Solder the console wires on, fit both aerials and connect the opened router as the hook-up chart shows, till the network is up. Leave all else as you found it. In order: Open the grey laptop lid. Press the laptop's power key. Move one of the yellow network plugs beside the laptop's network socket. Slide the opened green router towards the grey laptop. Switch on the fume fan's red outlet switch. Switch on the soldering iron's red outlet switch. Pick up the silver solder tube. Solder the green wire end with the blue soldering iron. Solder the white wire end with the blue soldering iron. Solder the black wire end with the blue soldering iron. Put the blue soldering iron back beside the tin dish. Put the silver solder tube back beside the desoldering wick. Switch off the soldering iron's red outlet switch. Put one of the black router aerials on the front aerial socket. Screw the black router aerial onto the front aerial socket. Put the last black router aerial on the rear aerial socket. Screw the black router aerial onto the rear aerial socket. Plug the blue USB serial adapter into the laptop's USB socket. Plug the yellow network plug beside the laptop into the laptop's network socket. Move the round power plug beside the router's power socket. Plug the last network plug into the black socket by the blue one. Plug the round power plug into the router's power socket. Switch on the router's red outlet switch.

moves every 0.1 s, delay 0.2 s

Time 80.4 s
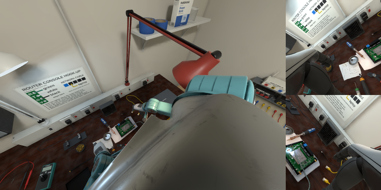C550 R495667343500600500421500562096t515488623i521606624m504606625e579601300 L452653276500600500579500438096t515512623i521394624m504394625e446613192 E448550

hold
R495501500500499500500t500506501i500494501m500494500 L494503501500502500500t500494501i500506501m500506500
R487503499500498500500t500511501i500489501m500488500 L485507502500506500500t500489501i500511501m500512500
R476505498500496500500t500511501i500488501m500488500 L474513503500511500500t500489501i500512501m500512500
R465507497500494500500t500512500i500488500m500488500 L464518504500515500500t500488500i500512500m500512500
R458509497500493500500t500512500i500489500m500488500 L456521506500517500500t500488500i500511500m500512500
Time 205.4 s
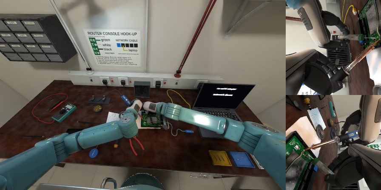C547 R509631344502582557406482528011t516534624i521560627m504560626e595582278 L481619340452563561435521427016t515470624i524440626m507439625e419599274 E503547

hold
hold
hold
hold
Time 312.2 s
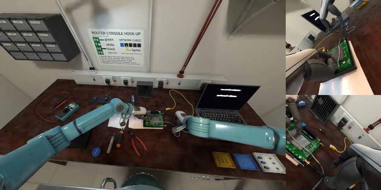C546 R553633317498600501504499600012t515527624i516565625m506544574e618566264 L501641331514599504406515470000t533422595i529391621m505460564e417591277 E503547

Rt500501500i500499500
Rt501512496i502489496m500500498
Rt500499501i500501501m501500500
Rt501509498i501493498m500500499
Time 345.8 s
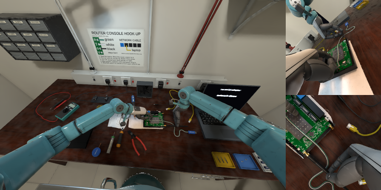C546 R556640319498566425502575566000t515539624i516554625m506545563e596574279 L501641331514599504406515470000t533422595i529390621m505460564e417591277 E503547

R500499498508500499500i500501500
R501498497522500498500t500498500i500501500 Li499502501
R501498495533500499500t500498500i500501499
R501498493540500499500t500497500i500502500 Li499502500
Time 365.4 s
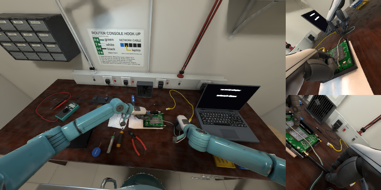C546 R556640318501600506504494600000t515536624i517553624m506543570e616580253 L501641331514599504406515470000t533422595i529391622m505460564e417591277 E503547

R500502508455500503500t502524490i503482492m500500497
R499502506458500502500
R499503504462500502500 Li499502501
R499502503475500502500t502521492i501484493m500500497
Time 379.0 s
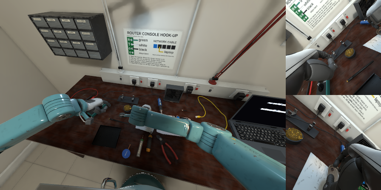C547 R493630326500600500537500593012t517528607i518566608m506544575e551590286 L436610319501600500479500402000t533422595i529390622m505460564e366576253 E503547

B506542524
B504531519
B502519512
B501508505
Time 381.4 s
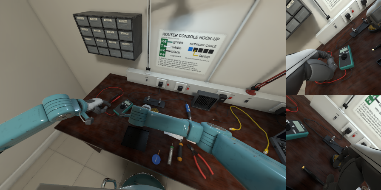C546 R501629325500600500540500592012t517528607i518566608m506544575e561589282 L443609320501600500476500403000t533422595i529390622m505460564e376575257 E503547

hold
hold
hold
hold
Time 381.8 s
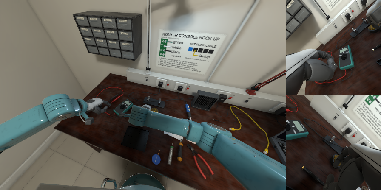C546 R501629325500600500540500592012t517528607i518566608m506544575e561589282 L443609320501600500476500403000t533422595i529390622m505460564e376575257 E503547

hold
hold
hold
hold
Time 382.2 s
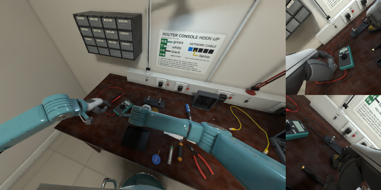C546 R501629325500600500540500592012t517528607i518566608m506544575e561589282 L443609320501600500476500403000t533422595i529390622m505460564e376575257 E503547

hold
hold
hold
hold
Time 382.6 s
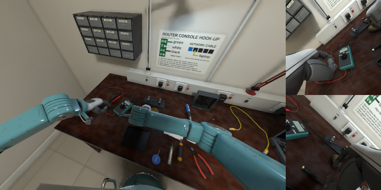C546 R501629325500600500540500592012t517528607i518566608m506544575e561589282 L443609320501600500476500403000t533422595i529390622m505460564e376575257 E503547

hold
hold
hold
hold
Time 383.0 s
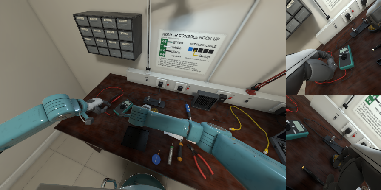C546 R501629325500600500540500592012t517528607i518566608m506544575e561589282 L443609320501600500476500403000t533422595i529390622m505460564e376575257 E503547

hold
hold
hold
hold
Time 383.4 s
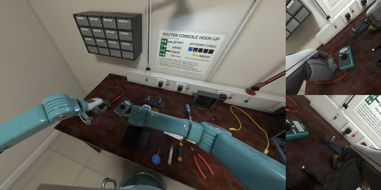C546 R501629325500600500540500592012t517528607i518566608m506544575e561589282 L443609320501600500476500403000t533422595i529390622m505460564e376575257 E503547

hold
hold
hold
hold
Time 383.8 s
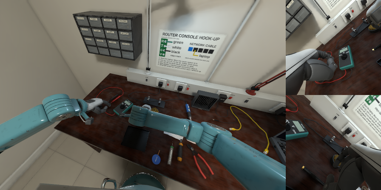C546 R501629325500600500540500592012t517528607i518566608m506544575e561589282 L443609320501600500476500403000t533422595i529390622m505460564e376575257 E503547

hold
hold
hold
hold
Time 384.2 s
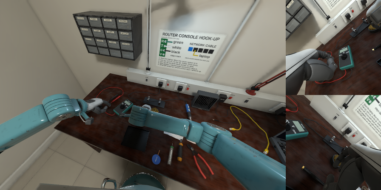C546 R501629325500600500540500592012t517528607i518566608m506544575e561589282 L443609320501600500476500403000t533422595i529390622m505460564e376575257 E503547

hold
hold
hold
hold
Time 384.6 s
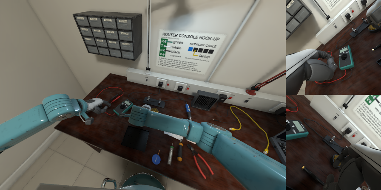C546 R501629325500600500540500592012t517528607i518566608m506544575e561589282 L443609320501600500476500403000t533422595i529390622m505460564e376575257 E503547

R500508500
R500517500
R500522500
R500522500
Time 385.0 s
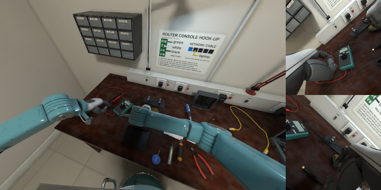C546 R501631325500600500540500592012t517528607i518566608m506544575e561590281 L443609320501600500476500403000t533422595i529390622m505460564e376575258 E503547

R500522500
R500523499
R500522500
R500520500
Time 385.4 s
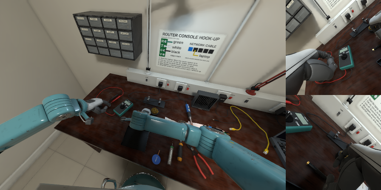C546 R501640325500600500540500592012t517528607i518566608m506544575e561593278 L443609320501600500476500403000t533422595i529390622m505460564e376575257 E503547

R500515500e500501498
R500510500
R500505500
hold
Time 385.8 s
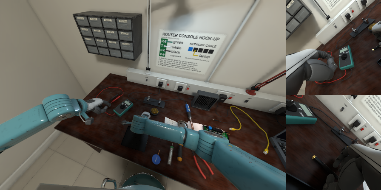C546 R501648325500600500540500592012t517528607i518566608m506544575e560594277 L443609320501600500476500403000t533422595i529390622m505460564e376574257 E503547

hold
R500501500i499500500
hold
Rt500502499i500498500
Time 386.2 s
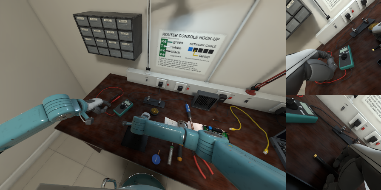C546 R501649325500600500540500592012t517528607i518566608m506544575e560594277 L443609320501600500476500403000t533422595i529390622m505460564e376575258 E503547

Rt500505500i500495501
hold
Ri500495500
Rt500502500i500495500
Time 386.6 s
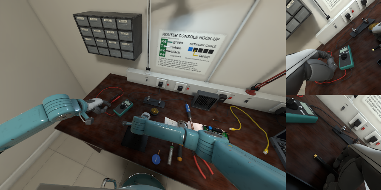C546 R501649325500600500540500592008t517531606i518563608m506544575e560594277 L443609320501600500476500403000t533422595i529390622m505460564e376575258 E503547

Ri500495500
Rt500502500i500495501
Rt500503500i500495500
Rt500503500i500495500
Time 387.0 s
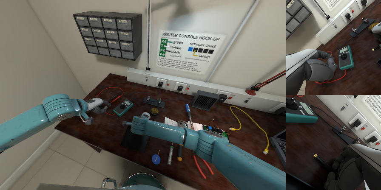C546 R501649325500600500540500592002t517534607i518558608m506544575e560594277 L443609320501600500476500403000t533422595i529390622m505460564e376575258 E503547

Rt500503500i501495500
Rt500500499i500499499m500500499
Rt501502498i501498498m500500497
L501500500500501500500
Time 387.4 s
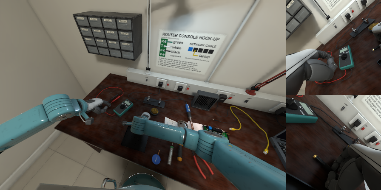C546 R501648325500600500540500592000t517536607i519554608m506544575e560594277 L443609320501600500476500403000t533422595i529390622m505460564e376575258 E503547

R500497500t501504498i501496499m500500497 L509502502501505500500
R500492500m500500497 L519505505501511499500
R500485501m500500497 L532508509502519498500
R500481501m500500497 L543511511502525498500
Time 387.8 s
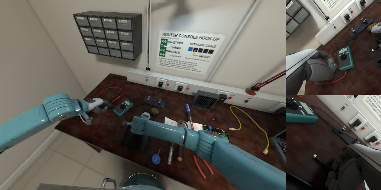C546 R501648325500600500540500592000t518536606i519554608m506544571e560594277 L446610321501600501471501404000t533422595i529390622m505460564e378577259 E503547

R503475501500499500500i500497498m500500497 L549512512503529497500
R507471502500498500500 L552512513503531497500
R518476505500497500500m500500497e521491508 L553513513504532497500
R530484509500495500500e533490505 L552513514504532496500
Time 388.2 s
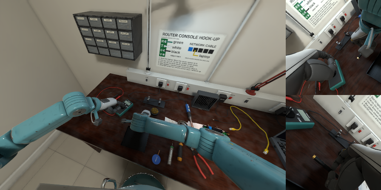C546 R502639325500600500539500592000t518536606i519554608m506544568e563592279 L464614325505600503438505421000t533422595i529390622m505460564e388583269 E503547

R541491512500493500500e543490500 L550512513503530496500
R546493514500492500500e548489495 L546510512503527497500
R549495514500492500500e549487491 L536509509502521498500
R550495514500492500500e548485489 L525506507502515498500
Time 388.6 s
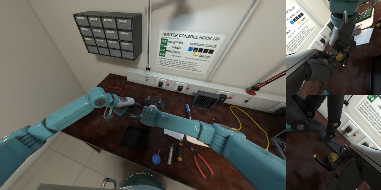C546 R515632329500600500531500595000t518536606i519554608m507544565e579588279 L486619331511599504411511457000t533422595i529390622m505460564e402586281 E503547

R550495515500492500500e545483487 L513503503501508499500
R549496515500492501500e542482485
R546495513500492501500 L500500500
R541496511500493500500
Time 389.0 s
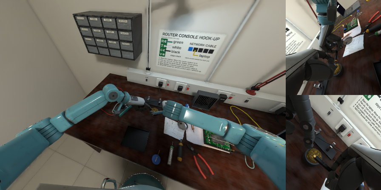C546 R536630335500600501519500598000t518536606i519554608m507544565e598581274 L495621333513599504404513474000t533422595i529390622m505460564e409586285 E503547

R532497510500495500500
R522498507500497500500
R512498503500498500500
R504499501
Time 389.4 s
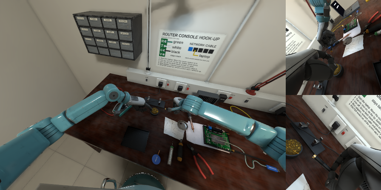C546 R552629340499600500510500599000t518536606i519554608m507544565e608575269 L495621333513599504404514474000t533422595i529390622m505460564e408586285 E503547

hold
hold
hold
hold
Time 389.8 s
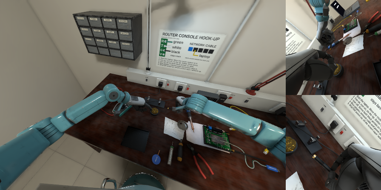C546 R554628340499600500509500600000t518536606i519554608m507544565e609575268 L495621333513599504404514474000t533422595i529390622m505460564e408586285 E503547

B500497499
B498489494
B496477487
B494465480
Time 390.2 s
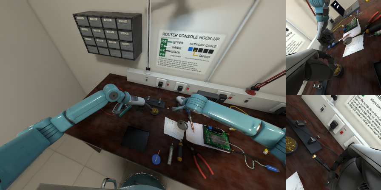C546 R555628340499600500509500600000t518536606i519554608m507544565e611575267 L496621333513599503404514474000t533422595i529390622m505460564e411586285 E503547

B492455474
B491448470
R501500500 B490443467
B489440466
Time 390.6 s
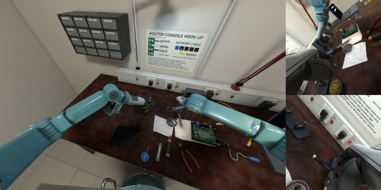C546 R562625339499600500510500599000t518536606i519554608m507544565e620572264 L503618332513599503404514475000t533422595i529390622m505460564e421583285 E503547

B488439466
B489442467
B490447469
B492455474
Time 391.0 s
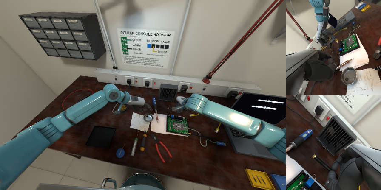C547 R567629336499600500511500599000t518536606i519554608m507544565e623575260 L507622330513599503404513476000t533422595i529390622m505460564e424586284 E503547

B494465480
B496476486
L498500500500500499500 B498488493
hold
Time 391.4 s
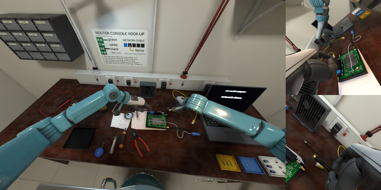C547 R559629337499600501511500599000t518536606i519554608m507544565e613576264 L500622331513599503404513476000t533422595i529390622m505460564e413587284 E503547

hold
Rt500503499m500501499
L501500500
hold
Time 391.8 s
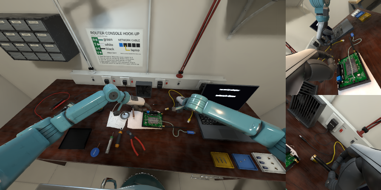C546 R557626339499600500508500600000t518536606i519554608m507544565e612572267 L498619331514599504405514473000t533422595i529390622m505460564e411583282 E503547

hold
hold
hold
Rm499498499
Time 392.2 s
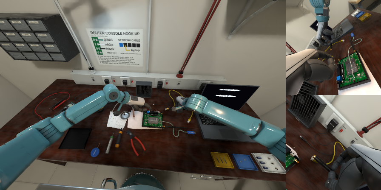C546 R557626339499600500509500600000t518536606i519554608m507545564e612572267 L498619331514599504405514474000t533422595i529390622m505460564e412583282 E503547

hold
hold
Rm500498499
hold
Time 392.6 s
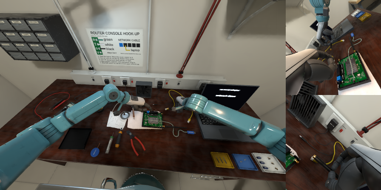C546 R557626339499600500509500600000t518536606i519554608m506543563e612572267 L498619331513599504405514474000t533422595i529390622m505460564e412583282 E503547

hold
hold
hold
hold
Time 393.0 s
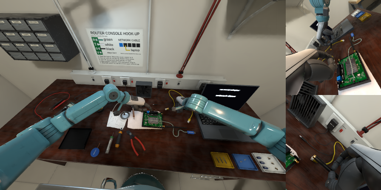C546 R557626339499600500509500600000t518536606i519554608m506542563e612572267 L498619331513599504405514474000t533422595i529390622m505460564e412583282 E503547

hold
hold
hold
hold
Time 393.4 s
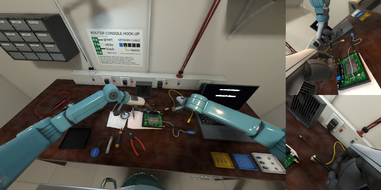C546 R557626339499600500509500600000t518536606i519554608m506542563e612572267 L498619331513599504405514474000t533422595i529390622m505460564e412583282 E503547

hold
hold
hold
hold
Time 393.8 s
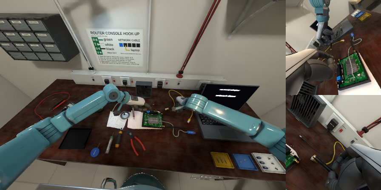C546 R557626339499600500509500600000t518536606i519554608m506542563e612572267 L498619331513599504405514474000t533422595i529390622m505460564e412583282 E503547

hold
hold
hold
hold
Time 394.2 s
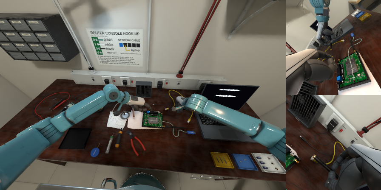C546 R557626339499600500509500600000t518536606i519554608m506542563e612572267 L498619331513599504405514474000t533422595i529390622m505460564e412583282 E503547

hold
hold
hold
hold
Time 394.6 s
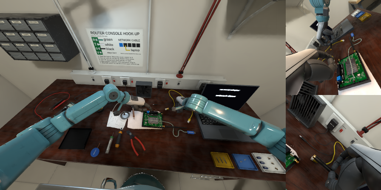C546 R557626339499600500509500600000t518536606i519554608m506542563e612572267 L498619331513599504405514474000t533422595i529390622m505460564e412583282 E503547

hold
hold
hold
hold
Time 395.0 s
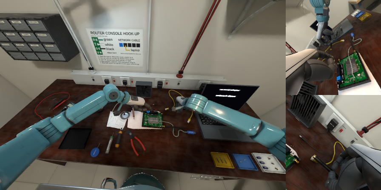C546 R557626339499600500509500600000t518536606i519554608m506542563e612572267 L498619331513599504405514474000t533422595i529390622m505460564e412583282 E503547

hold
hold
hold
hold
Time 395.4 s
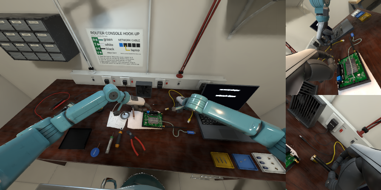C546 R557626339499600500509500600000t518536606i519554608m506542563e612572267 L498619331513599504405514474000t533422595i529390622m505460564e412583282 E503547

hold
hold
hold
hold
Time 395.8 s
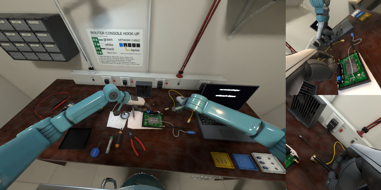C546 R557626339499600500509500600000t518536606i519554608m506542563e612572267 L498619331513599504405514474000t533422595i529390622m505460564e412583282 E503547

hold
hold
hold
hold
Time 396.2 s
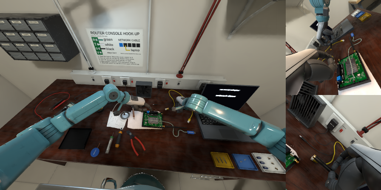C546 R557626339499600500509500600000t518536606i519554608m506542563e612572267 L498619331513599504405514474000t533422595i529390622m505460564e412583282 E503547

hold
hold
hold
hold
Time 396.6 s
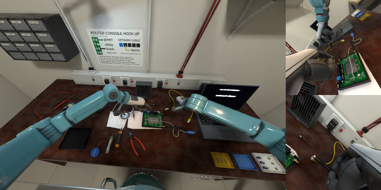C546 R557626339499600500509500600000t518536606i519554608m506542563e612572267 L498619331513599504405514474000t533422595i529390622m505460564e412583282 E503547

R500510500 L501511500
R499522500 L501522500
R497531500 L501530500
R496534500 L501532500
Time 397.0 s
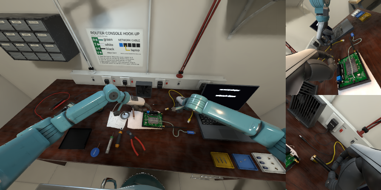C546 R557628339499600500509500600000t518536606i519554608m506542563e611574266 L498622331513599503405514474000t533422595i529390622m505460564e413585281 E503547

R495530499 L502531500
R496522499 L501526500
R497512500 L500520500
L500515500
